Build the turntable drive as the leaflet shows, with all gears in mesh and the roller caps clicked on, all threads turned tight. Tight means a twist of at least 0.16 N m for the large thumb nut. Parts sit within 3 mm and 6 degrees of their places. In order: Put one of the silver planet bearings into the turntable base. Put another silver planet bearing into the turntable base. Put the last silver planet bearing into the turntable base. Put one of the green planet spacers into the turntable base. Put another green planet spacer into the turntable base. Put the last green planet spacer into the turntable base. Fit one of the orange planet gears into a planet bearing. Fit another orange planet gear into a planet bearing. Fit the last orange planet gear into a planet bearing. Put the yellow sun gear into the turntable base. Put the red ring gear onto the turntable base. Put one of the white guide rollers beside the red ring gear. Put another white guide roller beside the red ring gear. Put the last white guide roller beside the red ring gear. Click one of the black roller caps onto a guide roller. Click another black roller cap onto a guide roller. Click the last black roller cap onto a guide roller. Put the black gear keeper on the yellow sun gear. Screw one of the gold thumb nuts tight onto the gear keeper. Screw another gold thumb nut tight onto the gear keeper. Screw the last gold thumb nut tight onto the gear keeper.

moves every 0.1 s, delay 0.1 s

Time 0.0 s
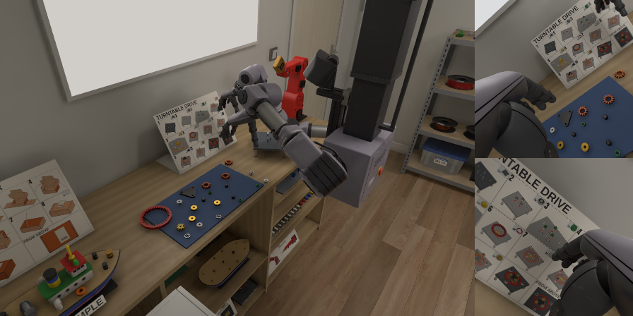C533 R490662601500600500424500564096t515488623i526605624m505606625r484606622l460602603e561676582 L503640494500600500576500436096t515512623i526395624m505394625r484394622l460398603e551615407

hold
Lm500502500
Lm500519499r501511501l500502501
Lm500544485r504542494l505524507
Lm500555462r505563467l511553495
Li500501500m500541456r503551447l512560467
Lm500518469r501522457l507538454
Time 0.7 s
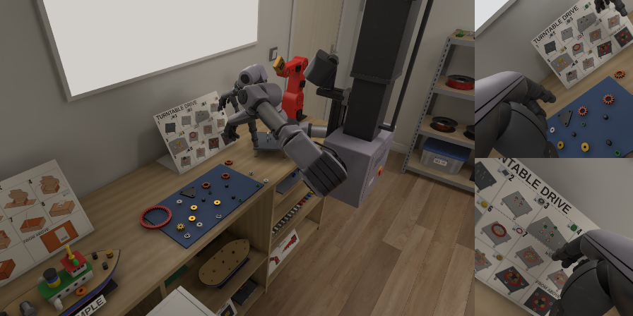C533 R490662601500600500424500564096t515488623i526605624m505606625r484606622l460602603e561676582 L503640494500600500576500436076t515512623i526395624m505447599r489450603l469439606e551615407

Lr500504479l502510466
Li500499500m500501494r500501493l499499485
Lm500500495r500500495l500499494
R500499500 L500499500l500500496
R500497500e500497500 L500497500e500497500
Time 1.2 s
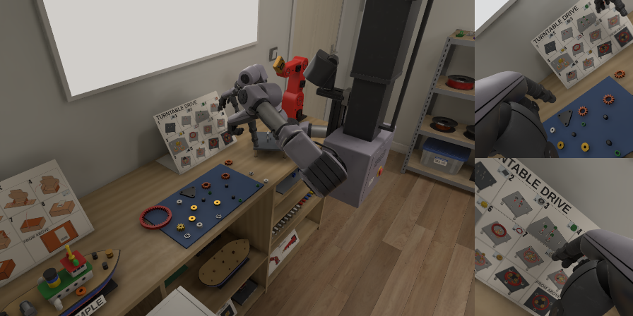C533 R490662601500600500423500564096t515488623i526605624m505606625r484606622l460602603e561676582 L503640494500600500576500436072t515512623i526395624m505457575r489461567l473462561e551615407

R500493500e500493500 L500493500e500493500
R500490500e500490500 L500490500e499490500
R500487500e500487500 L500487500e499487500
R500484500e500484500 L500484500e499484500
R500481500e500481500 L500481500e500481500
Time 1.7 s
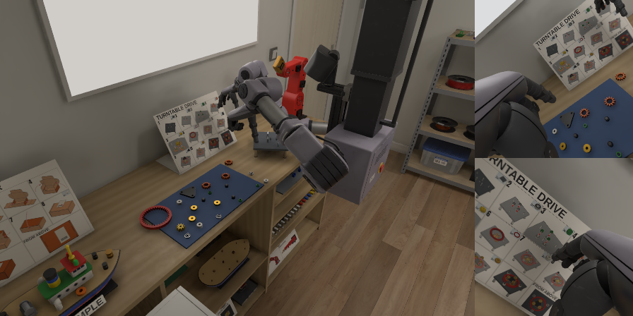C533 R490657601500600500423500564096t515488623i526605624m505606625r484606622l460602603e561672582 L503634494500600500576500436072t515512623i526395625m505457574r489460566l473462560e551610407

R500478500e500478501 L500479500e501479501
R500475500e500475501 L500475500e503476502
R500475500e500475501 L500475500e502476502
R500477500e500477501 L500477500e501477501
R500480500e500479500 L500479500e500479500
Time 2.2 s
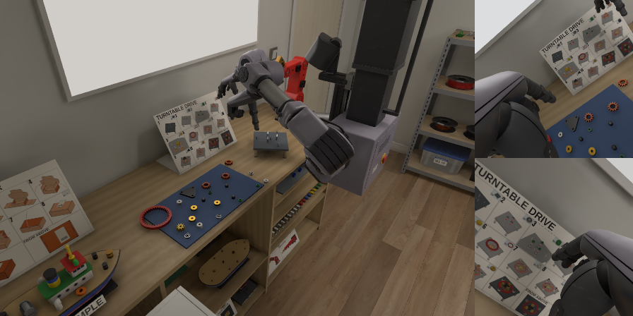C533 R490644601500600500423500564096t515488623i526605624m505606625r484606622l460602603e561660582 L503622494500600500576500436072t515512623i526395625m505457574r489460566l473462560e552599407

R500481500e500480500 L500480500e499480500
R500480500e500480500 L500480500e499480500
R500479500e500479500 L500479500e500479500
R500479500e500479500 L500479500e500479500
R500478500e500478500 L500478500e500478500
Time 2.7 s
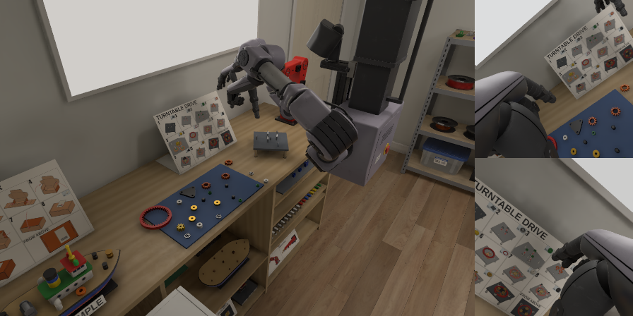C533 R490633601500600500423500564096t515488623i526605624m505606625r484606622l460602603e561649582 L504611494500600500576500436072t515512623i526395625m505457574r489460566l473462560e552588407

R500480500e500480500 L500480500e499480500
R500479500e500479500 L500479500e500479500
R500479500e500479500 L500479500e500479500
R500479500e500479500 L500479500e499479500
R500479500e500478500 L500479500e500478500
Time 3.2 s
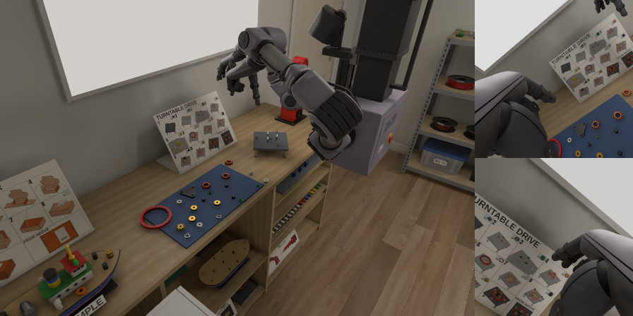C533 R490622601500600500423500564096t515488623i526605624m505606625r484606622l460602603e561637582 L503599494500600500576500436072t515512623i526395625m505457574r489460566l473462560e552576407

R500479500e500479500 L500479500e500479500
R500480500e500480500 L500480500e500480500
R500480500e500480500 L500480500e500480500
R500480500e500480500 L500480500e500480500
R500480500e500480500 L500480500e500480500
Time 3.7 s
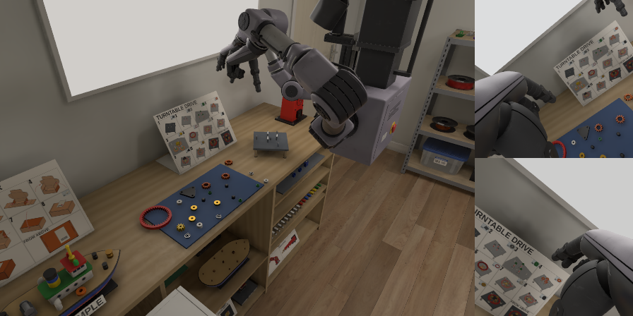C533 R490611601500600500424500564096t515488623i526605624m505606625r484606622l460602603e561626582 L503588494500600500576500436072t515512623i526395625m505457574r489460566l473462560e552565407

R500480500e500480500 L500480500e499480500
R500479500e500479500 L500479500e500479500
R500479500e500478500 L500478500e500478500
R500479500e500478500 L500479500e500478500
R500478500e500478500 L500478500e500478500
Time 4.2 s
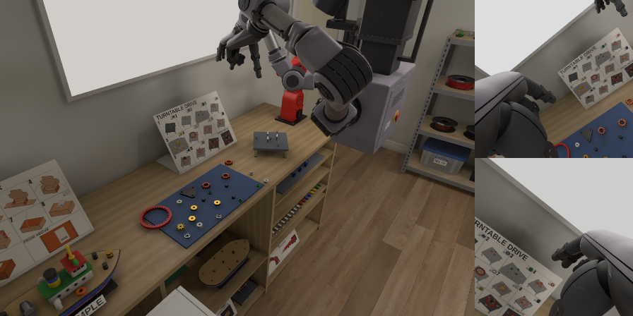C533 R490600601500600500424500564096t515488623i526605624m505606625r484606622l460602603e561615582 L503577494500600500577500436072t515512623i526395625m505457574r489460566l473462560e552554407

R500476500e500476500 L500477500e500477500
R500478500e500478500 L500478500e500478500
R500479500e500479500 L500479500e500479500
R500479500e500479500 L500478500e500479500
R500479500e500479500 L500479500e499479500
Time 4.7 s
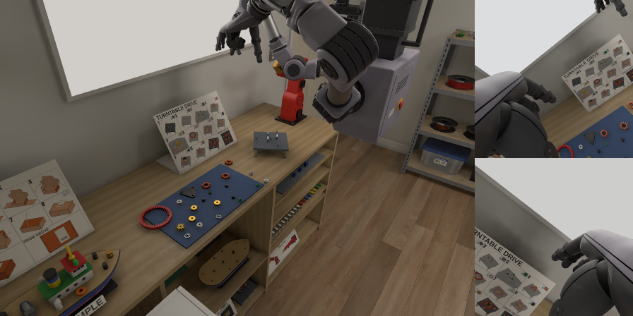C533 R490588601500600500424500564096t515488623i526605624m505606625r484606622l460602603e561603582 L504565494500600500576500436072t515512623i526395625m505457574r489460566l473462560e552542407

R500478500e500478500 L500479500e500478500
R500479500e500478500 L500479500e500479500
R500479500e500479500 L500479500e500479500
R500480500e500480500 L500480500e499480500
R500479500e500479500 L500479500e500479500
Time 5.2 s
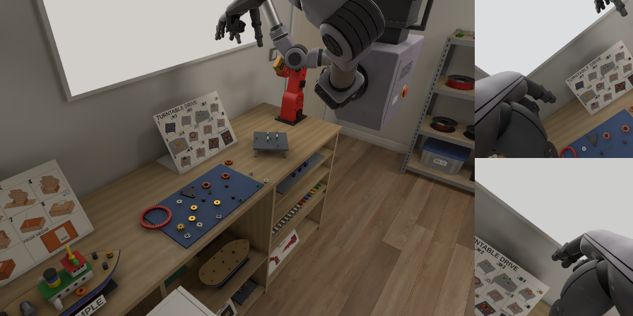C533 R490576601500600500424500564096t515488623i526605624m505606625r484606622l460602603e561591582 L503554494500600500576500436072t515512623i526395625m505457574r489460566l473462560e552530407

R500479500e500479500 L500479500e500479500
R500480500e500480500 L500480500e500479500
R500482500e500482499 L500482500e499481499
R500484500e500484499 L500484500e497483498
R500488500e500487499 L500488500e497486498
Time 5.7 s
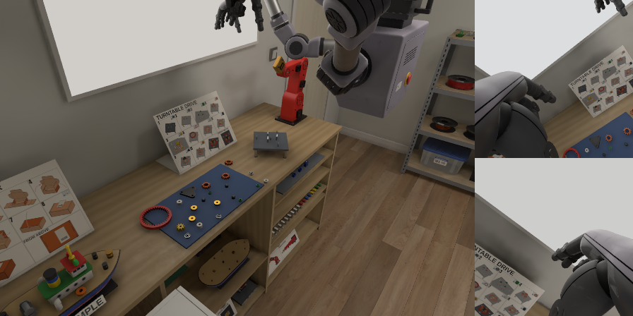C533 R490566601500600500424500564096t515488623i526605624m505606625r484606622l460602603e561581582 L503543494500600500577500436072t515512623i526395625m505457574r489460566l473462560e552519407

R500490500e500490499 L500490500e498489499
R500494500 L500494500
R500497500
L500499500
hold
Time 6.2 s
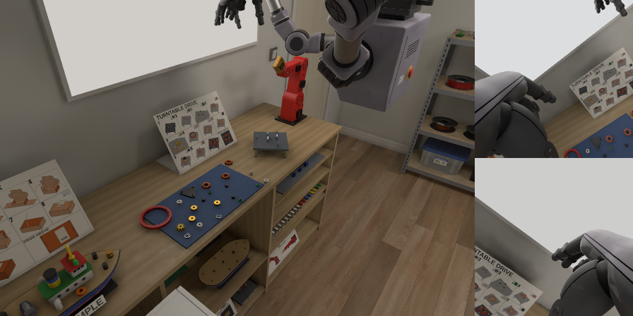C533 R490562601500600500423500564096t515488623i526605624m505606625r484606622l460602603e561577582 L504540494500600500576500436072t515512623i526395625m505457574r489460566l473462560e551515407

hold
hold
L495510499499494500500t500497501i500503501
L488521498497487499500t500493501i499507501
L483530498497479497500t500490501i499510501
L479535497498473495500t500490500i499510500
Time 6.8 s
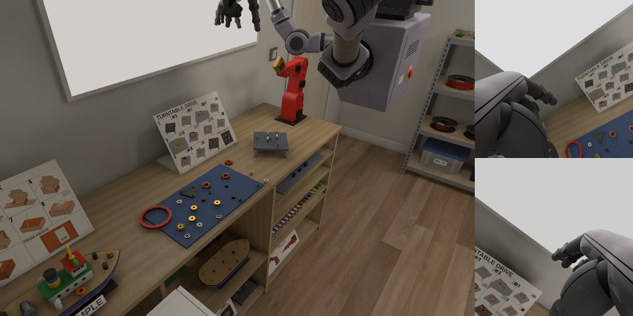C533 R490562601500600500424500564096t515488623i526605624m505606625r484606622l460602603e561576582 L500546494502600498584497446064t515507624i525401626m505457574r489460566l473462560e549515407

L477535496499469494500t500490499i499510498
L477534495500466493500t500490493i499510493
L478532495501463492500t500489489i499510489
L480529495502462492500t500490485i499509486
L481527495501462493500t500490490i499509491
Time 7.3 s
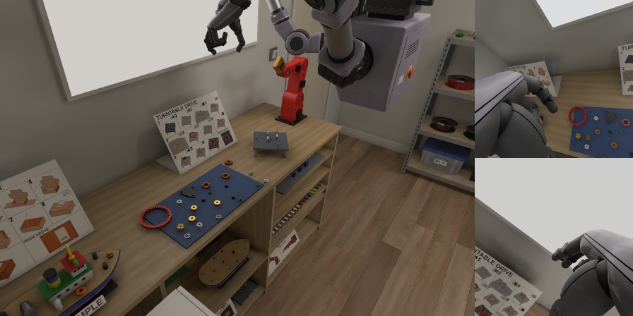C533 R490562601500600500424500564096t515488623i526605624m505606625r484606622l460602603e561576582 L489564492516599503599484505037t515490616i524419617m505457574r489460566l473462560e540510416

L483525495501463493500t500490495i499509495
L484525496501462493500t500489499i499510499
L485525496500462494500t500493499i499507498m500500499r500500499l500500499
L486525496499461494500t500501500i500501500m500500501r500499500l500501500
L488524497499463494500t500499500i500501500m500500501l500500501
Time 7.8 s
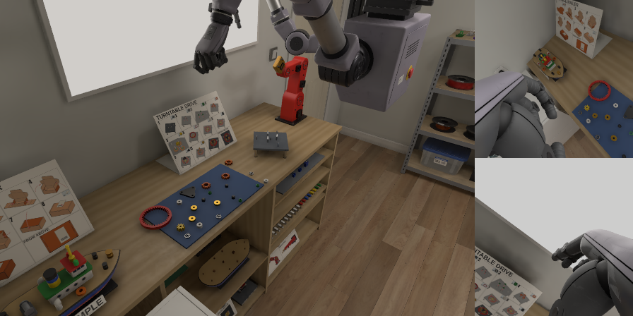C533 R490562601500600500424500564096t515488623i526605624m505606625r484606622l460602603e561576582 L480578490521596519569471567016t515475608i523432609m505457574r489460566l473462559e528507428

L489526497498462495500r500500501l500500501
L490528497497461495500
L492528498496461495500t501491497i499511496m500500497r500500498l500500498
L493529498495461495500t500499500i500501500m500500499r500500499l500500499
L494530498495462495500i500498501
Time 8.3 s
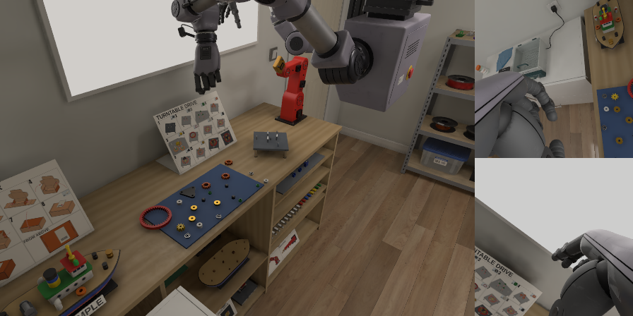C533 R490562601500600500424500564096t515488623i526605624m505606625r484606622l460602603e561576582 L475593489514595527504472596009t516471607i522438608m505457573r489460565l473462559e516510440

L495531498495462495500m500500501r500500501l500500501
L497531498494462495500m500500501
L498531497494463494500
L498534497494462494500
L499535497494462494500
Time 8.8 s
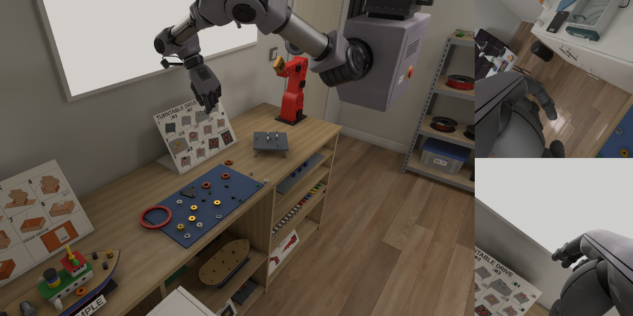C533 R490562601500600500424500564096t515488623i526605624m505606625r484606622l460602603e561576582 L472610488506597523438485577014t515474609i523433610m505457574r489460566l473463560e504521446

L500534496494463494500
L500534495494464494500
L500534494495464494500
L500535493496463494500
L500535492496462494500
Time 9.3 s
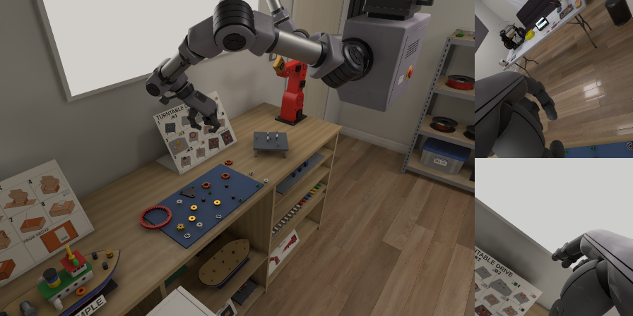C533 R490562601500600500423500564096t515488623i526605624m505606625r484606622l460602603e561576582 L472629485504599515402501519014t515474609i523433610m505457574r489460566l473463560e496536445

L499534491497463494500
L498533490498464495500
L498530490499467496500
L497523492499474497500
L498515494500483498500
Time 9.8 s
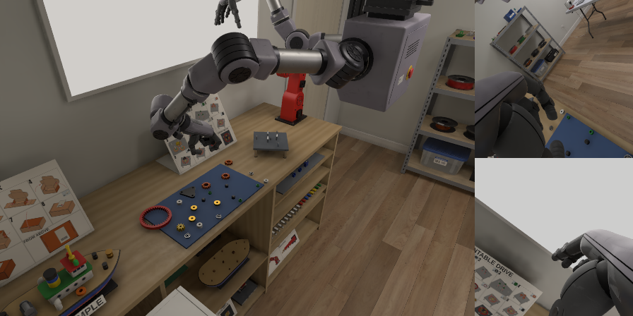C533 R490562601500600500423500564096t515488623i526605624m505606625r484606622l460602603e561576582 L471646480506599512412511455014t515474609i523433610m505457574r489460566l473463560e496552433

L498507497501491500500
hold
hold
hold
hold
L499507497500492499500
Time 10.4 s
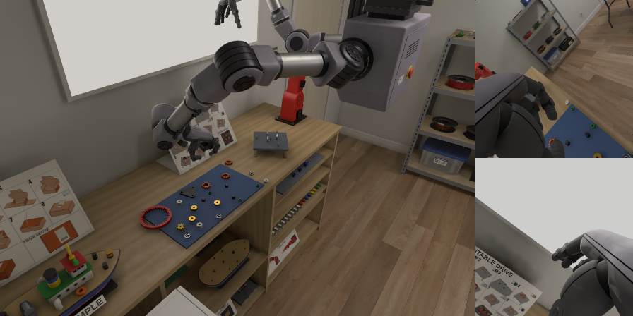C533 R490562601500600500424500564096t515488623i526605624m505606625r484606622l460602603e561576582 L471649479505599513417512445014t515474609i523433610m505457574r489460566l473463560e498555428

L497515494500483498500
L496523489500474497500
L493527487501468497500
L492531484502463498500
L491531483502461499500
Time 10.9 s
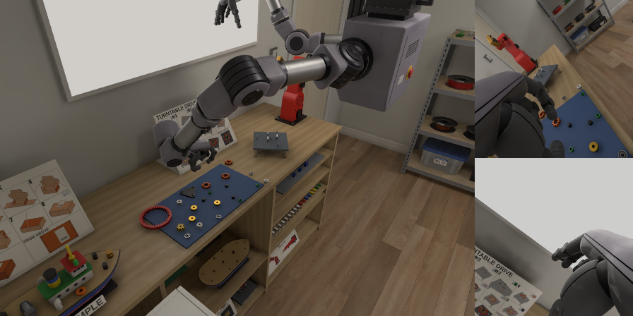C533 R490562601500600500423500564096t515488623i526605624m505606625r484606622l460602603e561576582 L469658475504599515443515419014t515474609i523433610m505457574r489460566l473463560e502563421

L489532481503459499500
L488531481503460500500e534532471
L489528483503463501500e531528477
L489525486503466501500e525521484
L489524487502469501500e517513490
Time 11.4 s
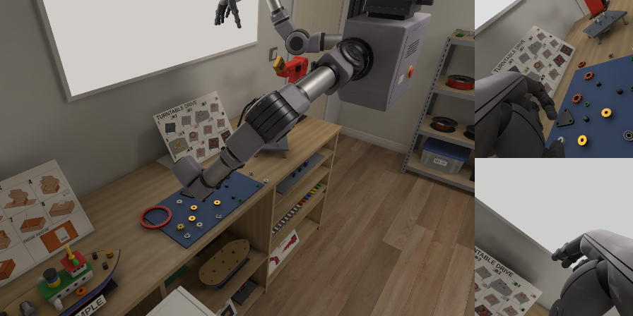C533 R490562601500600500424500564096t515488623i526605624m505606625r484606622l460602603e561576582 L463674465494598520509520402014t515474609i523433610m505457574r489460566l473463560e518578405

L491522489501473501500e513511493
L493520490500475501500e521522491
L495520491500476500500e539546489
L494522493501474499500e550564494
L492523494501473499500
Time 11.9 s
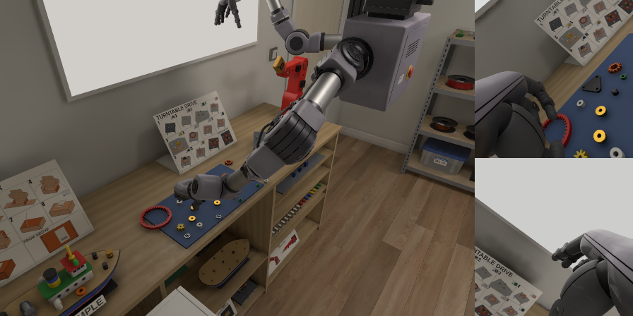C533 R490562601500600500424500564096t515488623i526605624m505606625r484606622l460602603e561576582 L458685459485597516556522420014t515474609i523433610m505457574r489460566l473463560e530590400

L490524495500470499500
L489529495499466497500
L490534496499464494500
L490537498498464490500
L492535497497468488500
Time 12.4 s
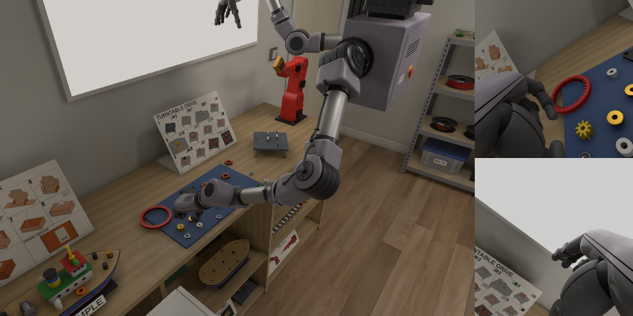C533 R490562601500600500424500564096t515488623i526605624m505606625r484606622l460602603e561576582 L454699455485599507592517464014t515474609i523433610m505457574r489460566l473463560e548621408

L495527498497477489500
L497516497497486492500
L498507498
L499502500499498499500
hold
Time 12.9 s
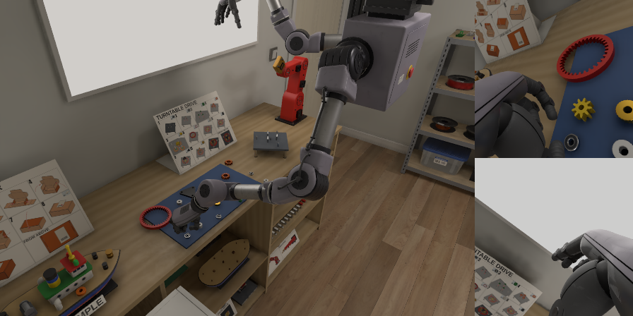C533 R490562601500600500424500564096t515488623i526605624m505606625r484606622l460602603e561576582 L452712454500600500600500500014t515474609i523433610m505457574r489460566l473463560e547635424

hold
hold
L500500500
L500502500
L501504500
L501504500
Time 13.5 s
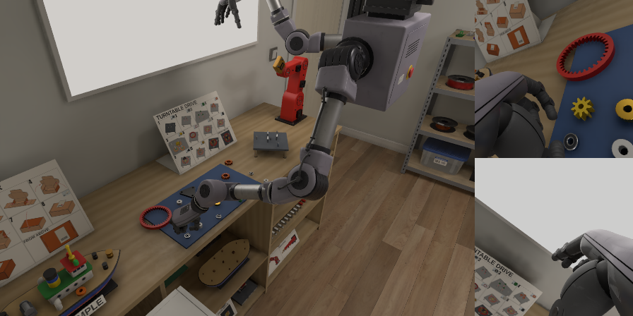C533 R490562601500600500423500564096t515488623i526605624m505606625r484606622l460602603e561576582 L452712454500600500600500500014t515474609i523433610m505457574r489460566l473463560e547635424

L500505500
L500505500
L501505500
L501505500
L500505500
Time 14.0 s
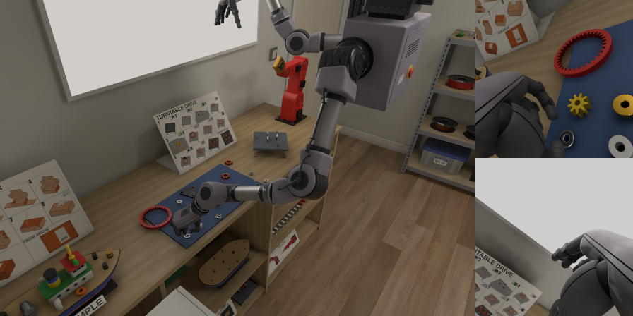C533 R490562601500600500424500564096t515488623i526605624m505606625r484606622l460602603e561576582 L452715454500600500600500500014t515474609i523433610m505457574r489460566l473463560e548637426

L500505501
L500505500
L501505500
L501505500
L501505500
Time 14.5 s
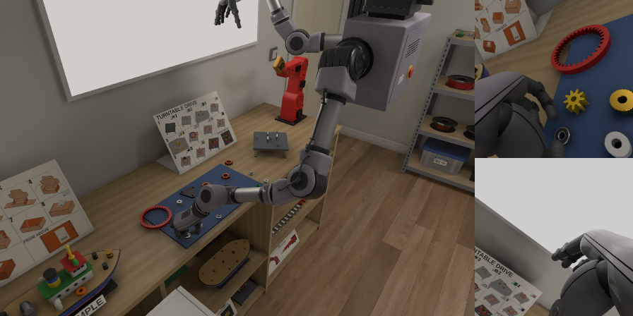C533 R490562601500600500424500564096t515488623i526605624m505606625r484606622l460602603e561576582 L452718454500600500600500500014t515474609i523433610m505457574r489460566l473463560e548638428

L500505500
L500505500
L500505500
L500505500
L499504500
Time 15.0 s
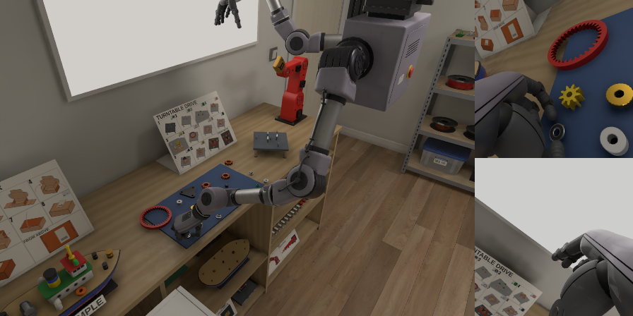C533 R490562601500600500424500564096t515488623i526605624m505606625r484606622l460602603e561576582 L453720454500600500600500500014t515474609i523433610m505457574r489460566l473463560e548639430

L500503500
L500503500
hold
L500502500
L500503500
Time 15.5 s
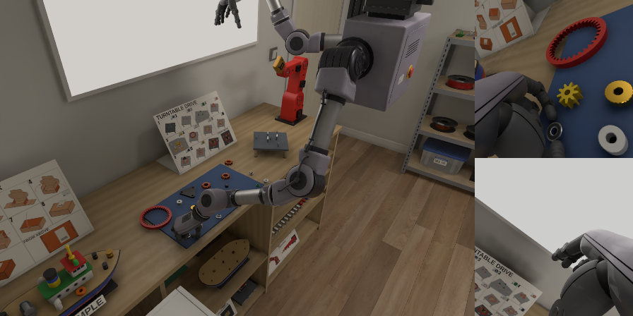C533 R490562601500600500423500564096t515488623i526605624m505606625r484606622l460602603e561576582 L452722454500600500600500500014t515474608i523433609m505457574r489460566l473463560e548640431

L500500500
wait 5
L500501500t500499500i500501500
Lt500495500i500504500
L501501500i500505500
Li499505500
Li499505500
Lt500503500i500501500
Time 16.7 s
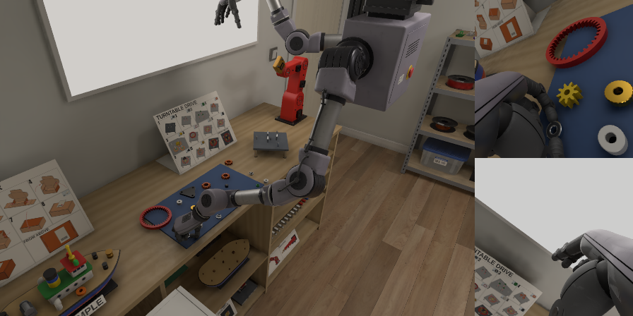C533 R490562601500600500424500564096t515488623i526605624m505606625r484606622l460602603e561576582 L452722454500600500600500500008t515470608i522437610m505457574r489460566l473463560e548640432

Lt501500499i500502499m500500499r500500499l500500499
Lt501496498i500504497m500500497r500500497l500500497
Lt501494498i500505497
Lm500500497r500500497l500500497
Lt500494498i499506498m500500497r500500497l500500498
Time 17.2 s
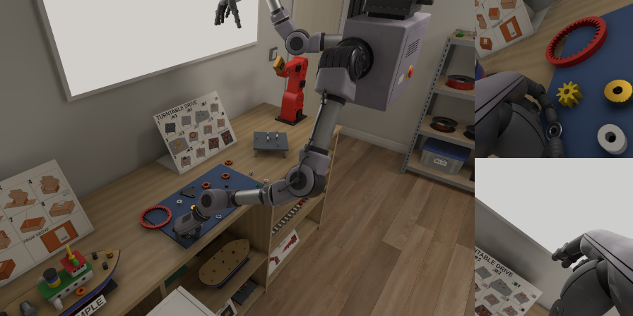C533 R490562601500600500423500564096t515488623i526605624m505606625r484606622l460602603e561576582 L453722454500600500600500500008t516470607i522439609m505457572r489460564l473462557e548640432

Lm500500497l500500498
L500499500m500500497r500500497l500500498
L500492500m500500497l500499498
L500482500m500500497r500499497l500499498
L499469500
